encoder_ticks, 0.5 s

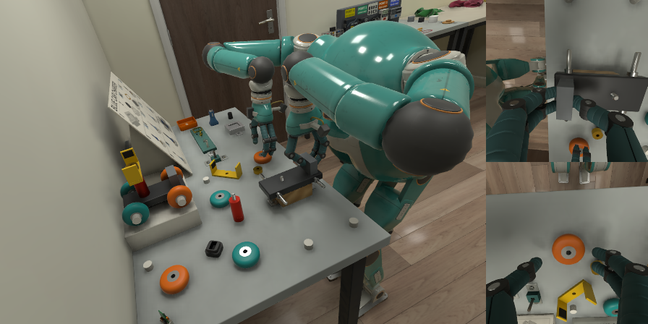R joints 108 56 -71 135 89 -90 14, 353 -84 53, 14 0 -99, 0 100 0, 72, tips 0 -45 145, 12 44 146, -12 44 146. L joints 105 63 -61 136 106 -94 -83, 315 119 92, -5 -1 -100, 100 -1 -5, 14, tips 0 14 142, 12 -18 146, -12 -18 146. Torso joints 413. Base. Camera 635 615 489, -24 -80 -54, -91 38 -16
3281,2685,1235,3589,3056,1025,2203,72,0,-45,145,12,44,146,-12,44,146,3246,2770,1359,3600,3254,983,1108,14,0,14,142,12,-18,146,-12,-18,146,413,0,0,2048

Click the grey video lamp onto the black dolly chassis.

3283,2686,1238,3590,3059,1023,2204,72,0,-45,145,12,44,146,-12,44,146,3252,2766,1361,3613,3257,982,1127,19,0,17,142,12,-21,146,-12,-21,146,412,0,0,2048
